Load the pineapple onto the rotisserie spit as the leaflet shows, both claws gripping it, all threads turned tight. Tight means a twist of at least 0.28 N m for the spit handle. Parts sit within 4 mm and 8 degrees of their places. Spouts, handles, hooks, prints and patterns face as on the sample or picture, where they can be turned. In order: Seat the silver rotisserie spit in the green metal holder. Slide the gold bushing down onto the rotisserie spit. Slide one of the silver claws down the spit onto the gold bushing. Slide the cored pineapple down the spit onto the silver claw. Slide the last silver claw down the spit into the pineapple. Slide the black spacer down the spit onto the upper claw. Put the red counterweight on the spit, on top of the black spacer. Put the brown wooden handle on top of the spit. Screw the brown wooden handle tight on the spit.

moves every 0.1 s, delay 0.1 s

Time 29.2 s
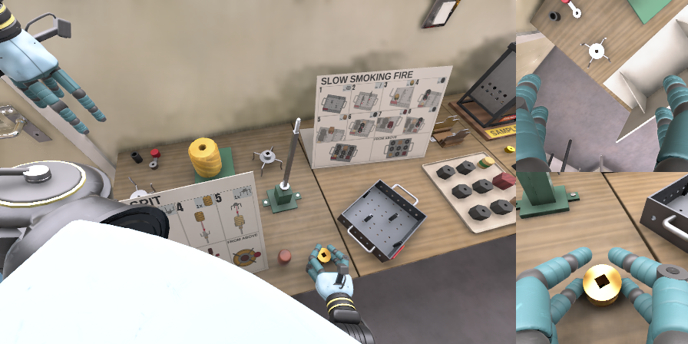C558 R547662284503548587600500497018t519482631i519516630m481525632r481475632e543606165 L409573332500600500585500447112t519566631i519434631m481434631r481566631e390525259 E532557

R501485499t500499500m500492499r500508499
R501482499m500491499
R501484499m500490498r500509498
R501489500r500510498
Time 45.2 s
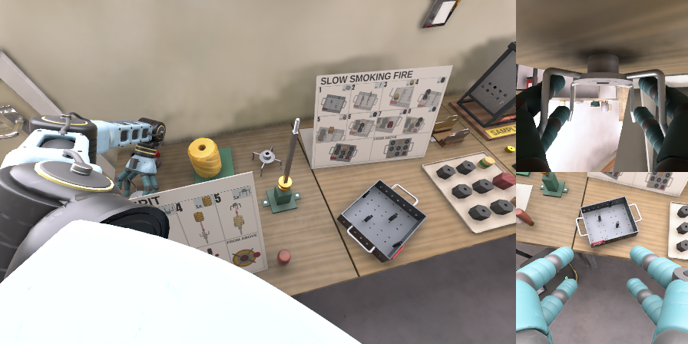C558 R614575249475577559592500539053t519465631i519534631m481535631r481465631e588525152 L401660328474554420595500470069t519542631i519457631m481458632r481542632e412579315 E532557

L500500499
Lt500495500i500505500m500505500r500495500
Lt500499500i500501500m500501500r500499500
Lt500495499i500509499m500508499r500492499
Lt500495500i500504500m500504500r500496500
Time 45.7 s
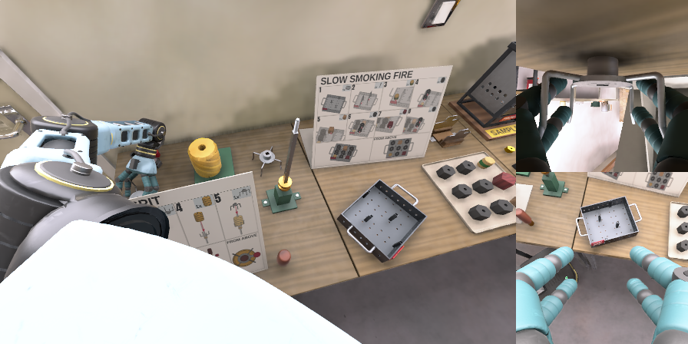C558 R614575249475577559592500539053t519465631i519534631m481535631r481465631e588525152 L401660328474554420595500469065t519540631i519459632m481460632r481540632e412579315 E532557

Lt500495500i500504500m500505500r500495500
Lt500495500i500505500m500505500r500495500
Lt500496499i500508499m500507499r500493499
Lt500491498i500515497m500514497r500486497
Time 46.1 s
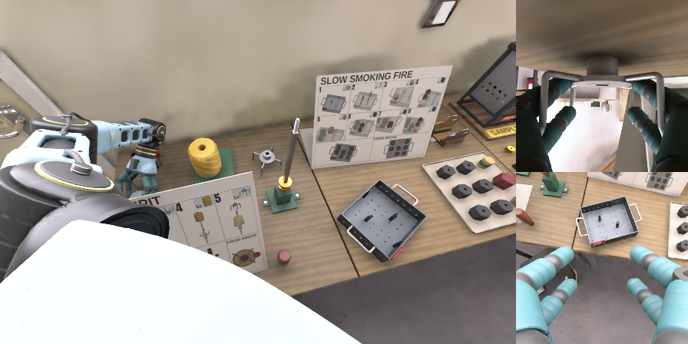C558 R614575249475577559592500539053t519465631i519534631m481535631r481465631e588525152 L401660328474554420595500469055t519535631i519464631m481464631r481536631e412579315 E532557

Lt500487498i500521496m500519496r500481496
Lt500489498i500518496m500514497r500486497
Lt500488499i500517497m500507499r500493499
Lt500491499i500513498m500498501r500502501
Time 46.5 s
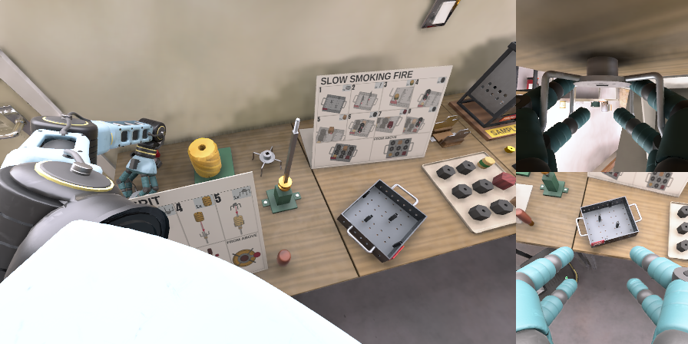C558 R614575249475577559592500539053t519465631i519534631m481535631r481465631e588525152 L401660328474555420595500469049t519533630i519467631m481482628r481518628e412579315 E532557

Lt500493500i500510499m500493502r500507502
L500497499t500495500i500508499m500492502r500508502
L500494499t500496500i500507500m500492502r500508502
L500488499i500506499m500494501r500506501
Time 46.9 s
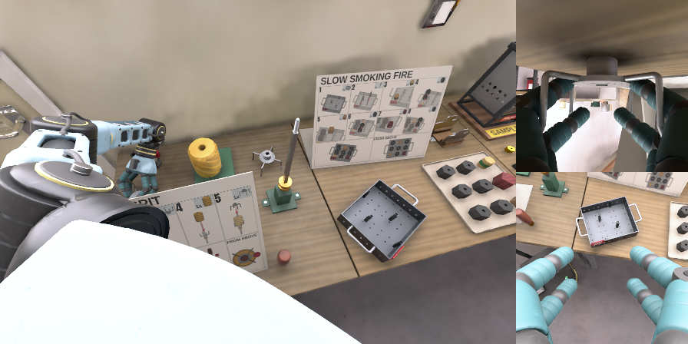C558 R614575249475577559592500539053t519465631i519534631m481535631r481465631e588525152 L401660328474555420595500469050t519533631i519467631m481479629r481521629e412579315 E532557

L500483499t500496500m500495501r500505501
L500482499t500497499i500505499
L500485499
L500490499t500497500m500498500r500502500
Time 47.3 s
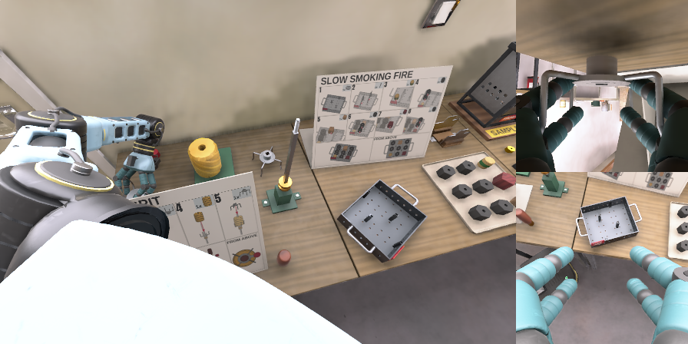C558 R614575249475577559592500539053t519465631i519534631m481535631r481465631e588525152 L402655328474555420595501469051t519533631i519466631m481472631r481528631e409575314 E532557

Li500504500
Lt500497500
hold
Li500505500
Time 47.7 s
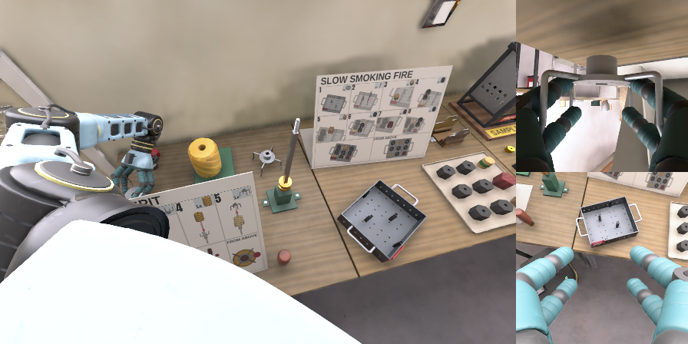C558 R614575249475577559592500539053t519465631i519534631m481535631r481465631e588525152 L401653328474555420595500469052t519533631i519465631m481470631r481530631e407573314 E532557

L501499499i500506500m500501500r500499500
L504496499
L509491499500499500500
L518483499500498500500
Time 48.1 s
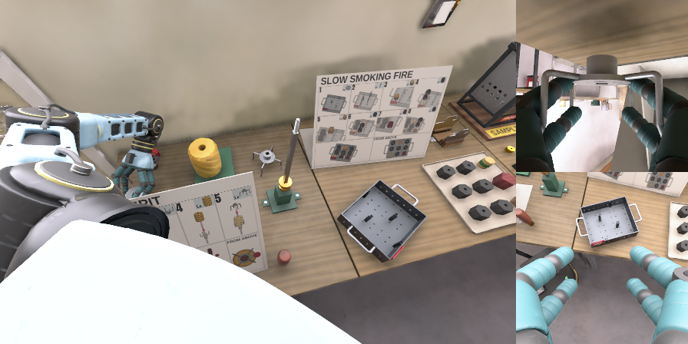C558 R614575249475577559592500539053t519465631i519534631m481535631r481465631e588525152 L402652328474554420595500469052t519533631i519466632m481471631r481529631e407573314 E532557

L528476499500496500500i500505499
L539467498500495500500m500499500r500501500
L546461497499494500500
L551457497499494500500i500504500
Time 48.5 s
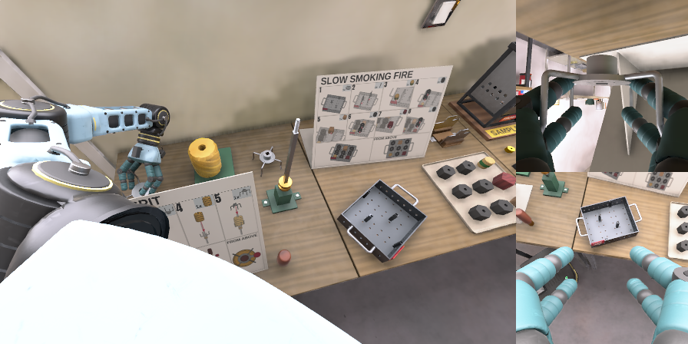C558 R614575249475577559592500539053t519465631i519534631m481535631r481465631e588525152 L413644328477555419596501473052t519533631i519466631m481471631r481529631e405569313 E532557

L552456498499494500500
L552456498499493500500i500505500m500501500r500499500e501485505
L552456498499493500500t500496500i500507499m500502500r500498500e505482510
L552456498499492499500e507480512
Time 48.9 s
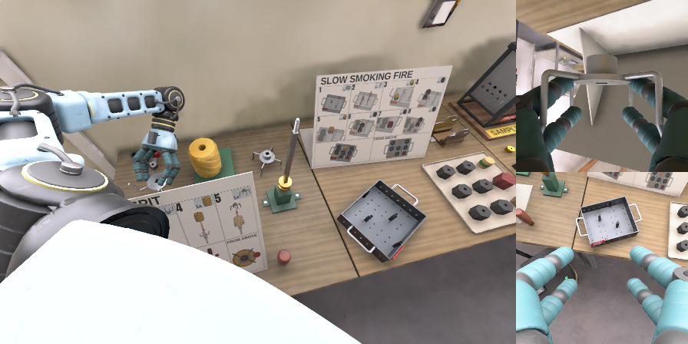C558 R614575249475577559592500539053t519465631i519534631m481535631r481465631e588525152 L431628327483555418598501480052t519533631i519466632m481471631r481529631e404564314 E532557

L553456498499491499500e508485511
L553456498499490500500i501505500m500500499r500500499e508490509
L553457499499488500500m500499500r500501500e509494509
L553457500499487500500t500497499i501505499
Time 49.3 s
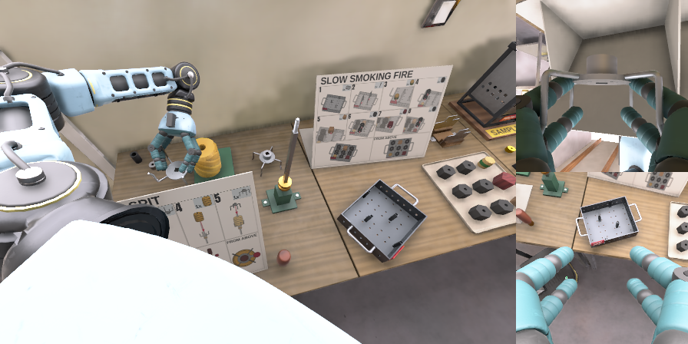C558 R614575249475577559592500539053t519465631i519534631m481535631r481465631e588525152 L450613327491555417600501490052t519533631i519466632m481472631r481528631e406559317 E532557

L553458500499486499500i501505499
L554458500499486499500i501505499m500499500r500501500
L554458500499486499500i501504500m500499500r500501500
L554457500499486499500i501505500
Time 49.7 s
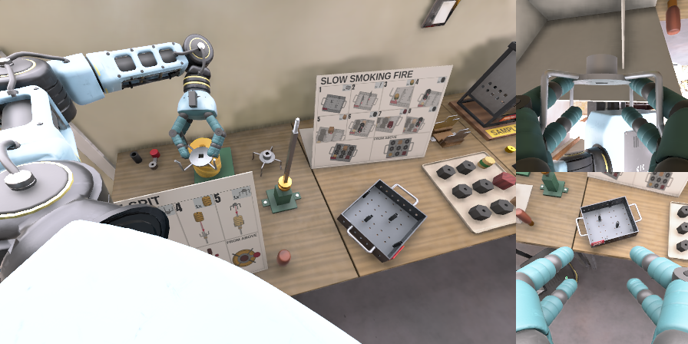C558 R614575249475577559592500539053t519465631i519534631m481535631r481465631e588525152 L469599327505554416600501506052t519533631i519466631m481471631r481529631e410557321 E532557

L554457500499487499500t499496500i501506499m500501500r500499500
L554458500499488499500i501508499m500503500r500497500
L555458501499490500500t500496500i501508499
L556459502499492499500i501504500m500501500r500499500e535491519
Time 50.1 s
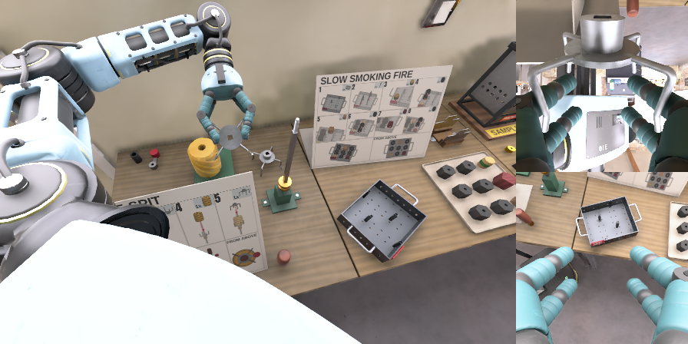C558 R614575249475577559592500539053t519465631i519534631m481535631r481465631e588525152 L488584327517554418598500520046t518531631i519469631m481472631r481528631e417556325 E532557

L556459502499495499500t500498500i501502500m500499500r500501500
L555462502499496499500t500499500i501501500
L553464502i501500500m500498500r500502500
L546472502i501500500
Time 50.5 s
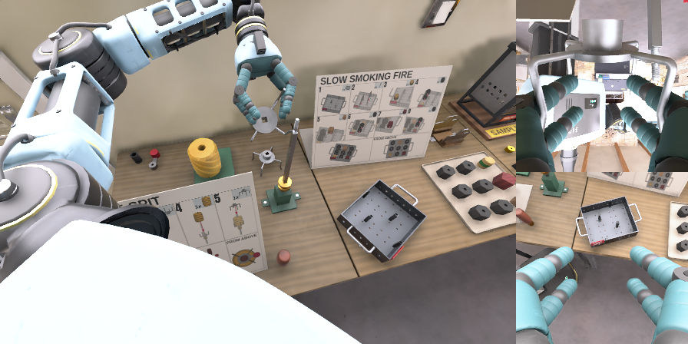C558 R614576249475577559592500539053t519465631i519534631m481535631r481465631e588525152 L508571328522553418597501526045t519531631i519470631m481472631r481528631e430553332 E532557

L537479501500498499500i501500500
L525489501t500499500m500499500r500501500
L515495500
Lt500496499i501507500m500501500r500499500
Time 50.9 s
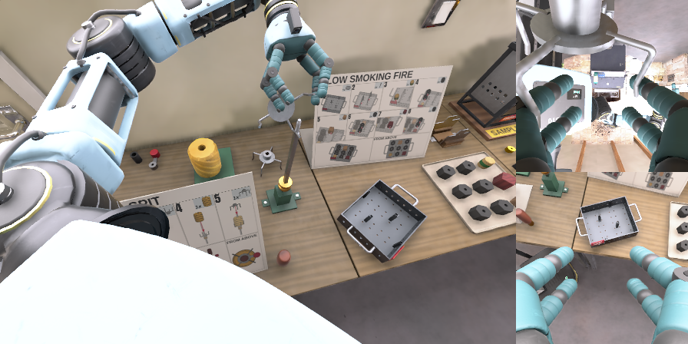C558 R614575249475577559592500539053t519465631i519534631m481535631r481465631e588525152 L519564329522553418596501527052t519534631i519465631m481471631r481529631e443550335 E532557

L501500499t500495499i501507500m500502500r500498500
L499501499t500501500i500499500m500497500r500503500
Lm500497500r500503500
hold
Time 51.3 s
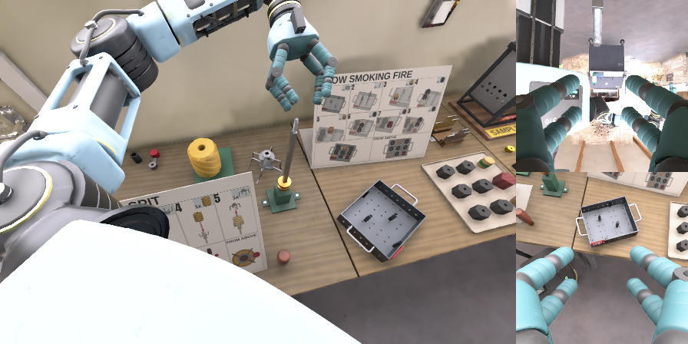C558 R614576249475577559592500539053t519465631i519534631m481535631r481465631e588525152 L521564329523553418596500528043t519530631i519471631m481471631r481529631e443550335 E532557

hold
hold
hold
hold
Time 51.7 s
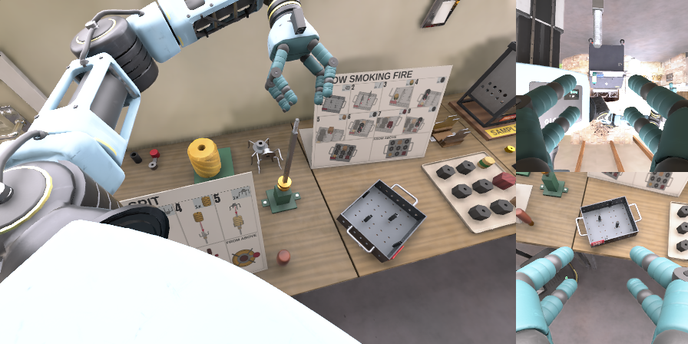C558 R614576249475577559592500539053t519465631i519534631m481535631r481465631e588525152 L521564329524553418596500528048t519532631i519468631m481469631r481532631e443550335 E532557

hold
hold
hold
hold
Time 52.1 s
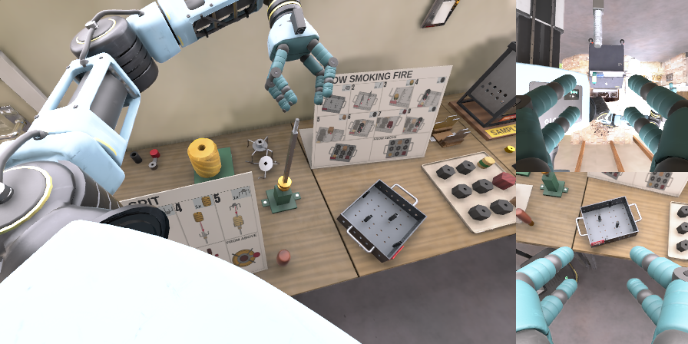C558 R614576249475577559592500539053t519465631i519534631m481535631r481465631e588525152 L521564329524553418596500528048t519532631i519468631m481469631r481532631e444550335 E532557

hold
hold
hold
L498504502503500501500t500499500i500501500m500501500r500499500
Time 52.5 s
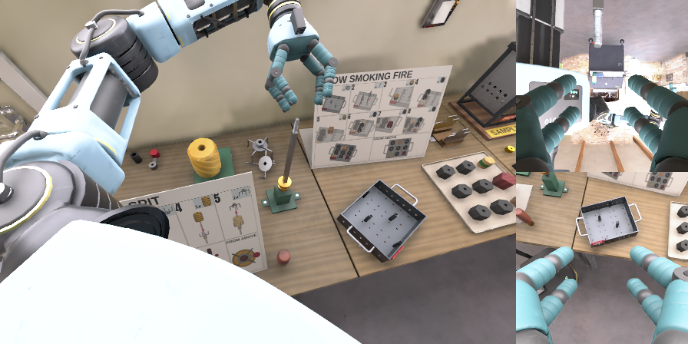C558 R614576249475577559592500539053t519465631i519534631m481535631r481465631e588525152 L521564329524553418596500528048t519532631i519468631m481469631r481532631e443550335 E532557

L496509506506500502500t500495499i500507499m500507499r500493499
L493519513512500503500t500498500i500502500m500502500r500498500
L491528520518499505500t500495499i500507499m500507499r500493499
L488539527525499507500t500501501i500499501m500498501r500502501
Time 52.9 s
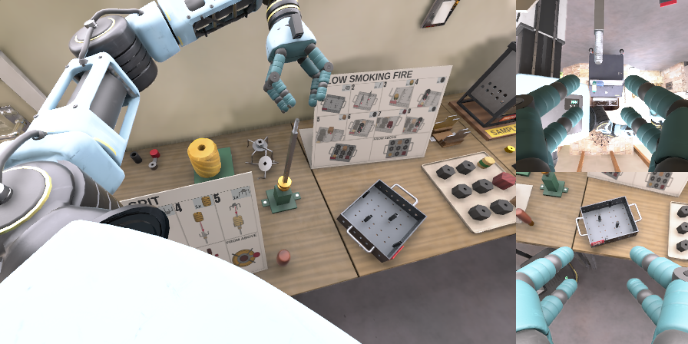C558 R614576249475577559592500539053t519465631i519534631m481535631r481465631e588525152 L520569332522561424596500528042t519529631i519471630m481472631r481528631e443550335 E532557

L486547532530499509500
L484551535534499510500
L484554537535498511500
L484555538536498511500
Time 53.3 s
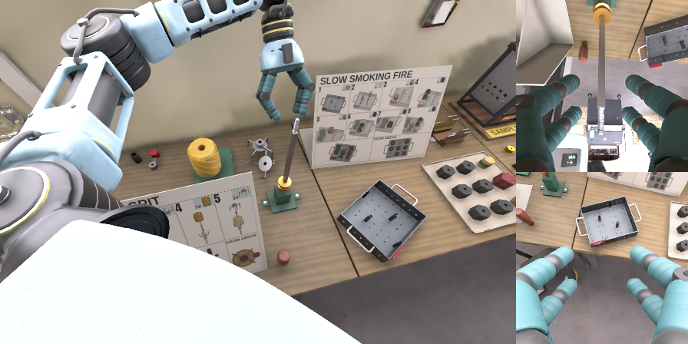C558 R614576249475577559592500539053t519465631i519534631m481535631r481465631e588525152 L515586344515585450596500529043t519530632i519471631m481471631r481529631e441549335 E532557

L484555538536498511500
L484555537536499512500
L484556537535499512500e496504499
L484556537535499512500
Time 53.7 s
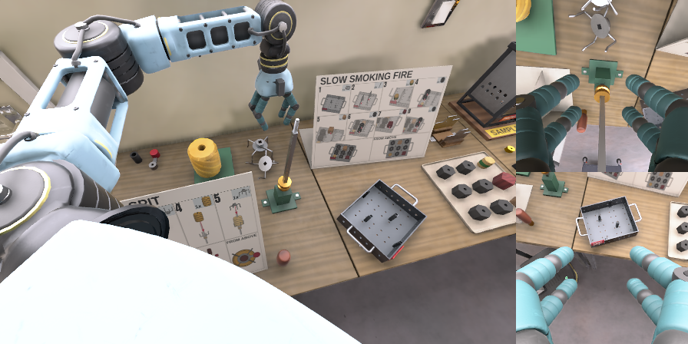C558 R614576249475577559592500539053t519465631i519534631m481535631r481465631e588525152 L511604357504599485595500531043t519530632i519471631m481470631r481530631e438551334 E532557

L485556537535499511500
L485556535535499511500
L486556533533499510500
L488550528529500509500
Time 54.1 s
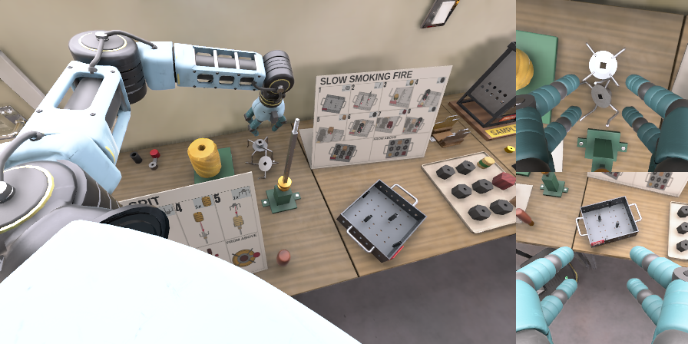C558 R614576249475577559592500539053t519465631i519534631m481535631r481465631e588525152 L504627373488594531594501533043t519530632i519471631m481470631r481530631e439554334 E532557

L490542522523500507500
L493530515515500505500
L496520508509500503500
L498511503505500501500
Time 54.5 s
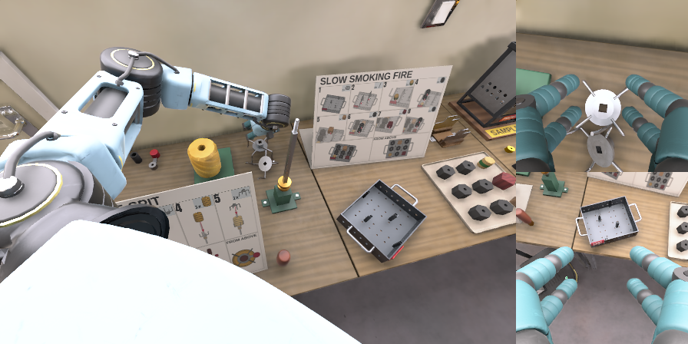C558 R614576249475577559592500539053t519465631i519534631m481535631r481465631e588525152 L501640381481583553594501533043t519530632i519471631m481470631r481530631e444561334 E532557

hold
hold
hold
L499502499
L500505499
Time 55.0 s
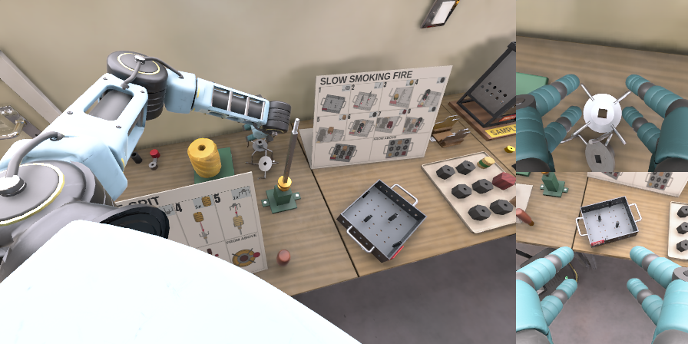C558 R614576249475577559592500539053t519465631i519534631m481535631r481465631e588525152 L501642382480581556594500534043t519530632i519471631m481470631r481530631e446563334 E532557

L500511498
L500517498499500500500
L500519499
L499518499
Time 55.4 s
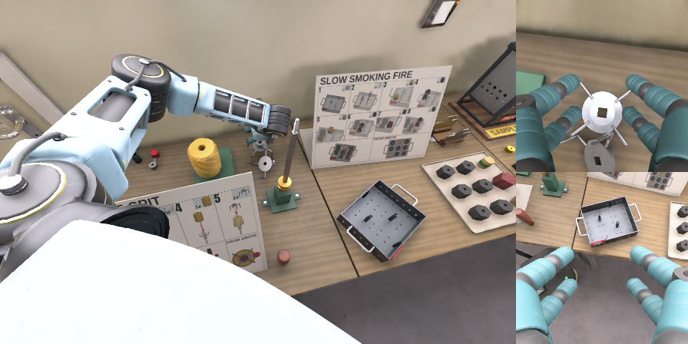C558 R614576249475577559592500539053t519465631i519534631m481535631r481465631e588525152 L502646382480581555594500534043t519530632i519471631m481470631r481530631e447565334 E532557

L499513499
L499507500
L499503500
hold
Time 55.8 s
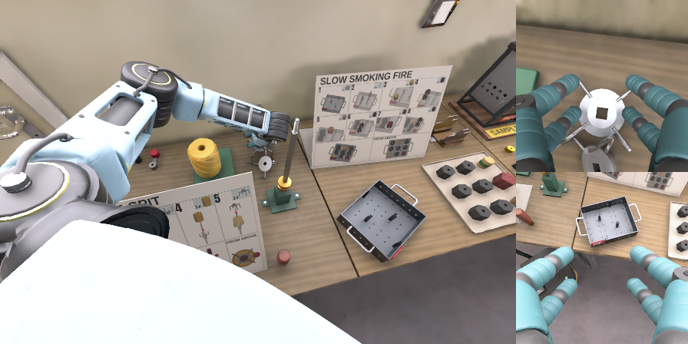C558 R614576249475577559592500539053t519465631i519534631m481535631r481465631e588525152 L502651382480581555594500534043t519530632i519471631m481470631r481530631e449567333 E532557

L499500499
Lt500493500i500506500m500507500r500493500
Lt500497499i500503499m500503499r500497499
Lt500493498i500510498m500510498r500490498
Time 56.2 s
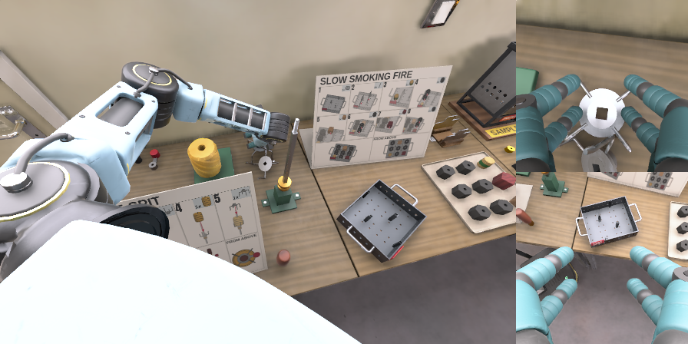C558 R614576249475577559592500539053t519465631i519534631m481535631r481465631e588525152 L502651382480581555594500534038t519527632i519473631m481473631r481527631e449567333 E532557

Lt500494500i500505500m500506500r500494500
Lt500496500
Lt500497501i500503501m500498501r500502501
Lt500498499i500504499m500505499r500495499
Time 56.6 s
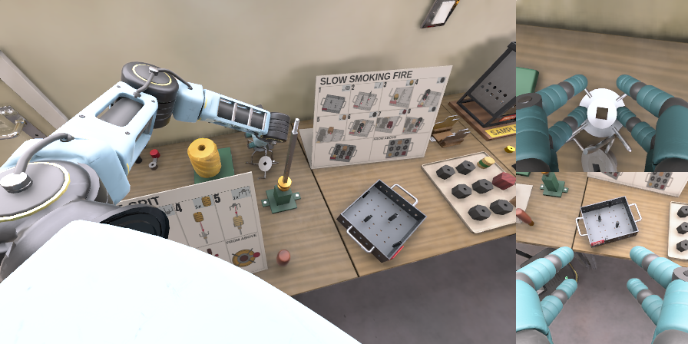C558 R614576249475577559592500539053t519465631i519534631m481535631r481465631e588525152 L502651381480581555594500534026t519521631i519479631m481478631r481522631e449567334 E532557

Lt500494498i500511497m500512496r500488496
Lt500490496i500517494m500519493r500480493
Lt500491497i500515494m500519493r500481493
Li500509496
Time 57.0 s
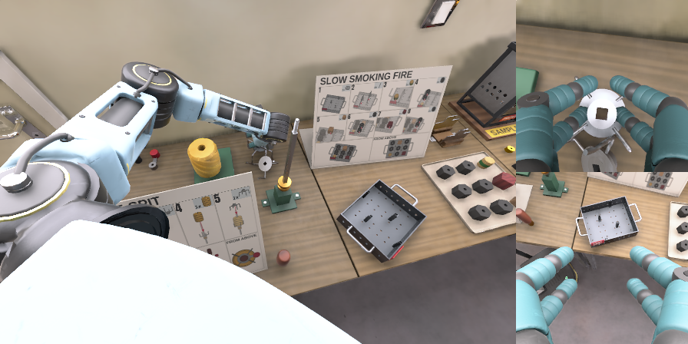C558 R614576249475577559592500539053t519465631i519534631m481535631r481465631e588525152 L502651382480581555594500534011t519515629i519488628m481480631r481520631e449567333 E532557

Lt500507503i500488504m500502500r500498500
Lt500508504i500486506
L499499501m500503500r500497500
L498498503m500504500r500496500
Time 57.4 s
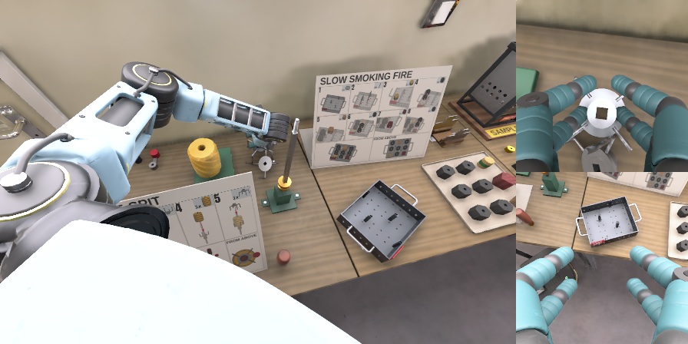C558 R614576249475577559592500539053t519465631i519534631m481535631r481465631e588525152 L502651382480581555594500534013t519516630i519487629m481479631r481521631e449567334 E532557

L498496507m500505500r500495500
L497493510m500506499
L498492510r500494499
L498492508m500506498r500494498
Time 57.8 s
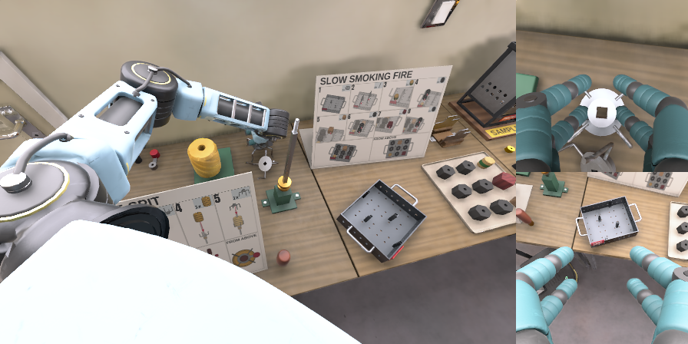C558 R614576249475577559592500539053t519465631i519534631m481535631r481465631e588525152 L501650384480581555594500534020t519518631i519482631m481479632r481521632e449567333 E532557

L499494504m500507498r500493498
L499496502
Lm500508498r500492497
hold
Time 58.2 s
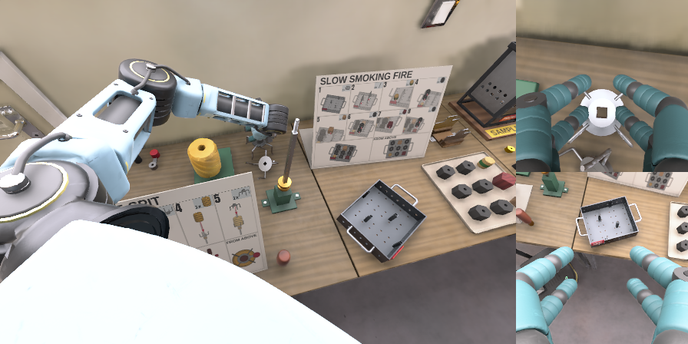C558 R614576249475577559592500539053t519465631i519534631m481535631r481465631e588525152 L501648386480581555594500534020t519518631i519482631m481479632r481521632e449566334 E532557

Lr500492497
Lm500509497r500491497
L500499499
L503498501m500510497r500491497
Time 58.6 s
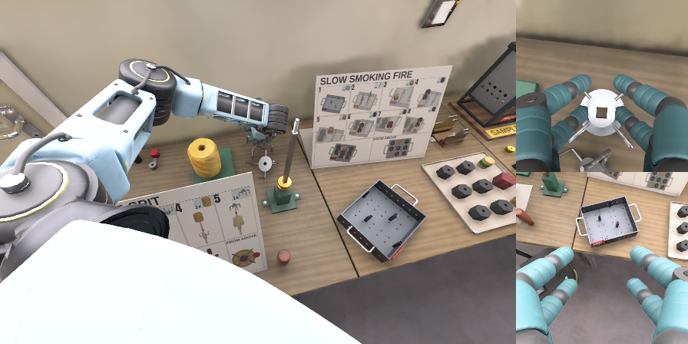C558 R614576249475577559592500539053t519465631i519534631m481535631r481465631e588525152 L501648386480581555594500534020t519518631i519482631m481479632r481520632e449566334 E532557

L507497504r500490497
L515495510
L523495514m500511496r500490496
L528495517r500489496
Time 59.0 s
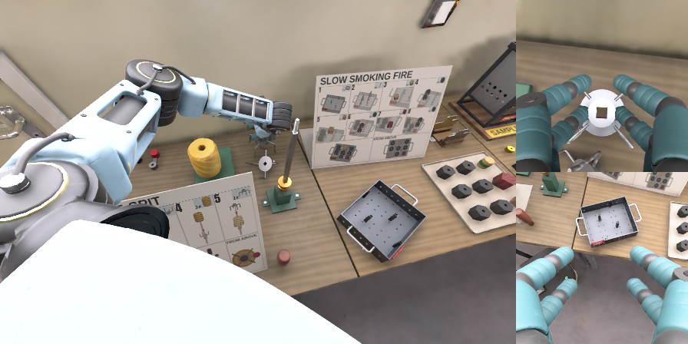C558 R614576249475577559592500539053t519465631i519534631m481535631r481465631e588525152 L505648388480581555594500534020t519518631i519482631m481479632r481520632e452566334 E532557

L529497517m500512496
L523498513r500488496
L516498509m500512496
L508498504
